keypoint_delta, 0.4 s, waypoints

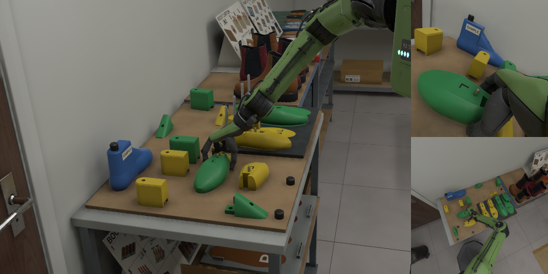R -4 714 1391, -11 98 -16, -95 -6 31, 58, tips 15 9 124, 24 84 125, 6 80 126, -10 43 55. Base. Camera 746, -3 41 91, 100 7 0

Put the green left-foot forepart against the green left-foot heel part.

R500500500517502493480499505t500490500i500509500m500514500r500499505 B500500500
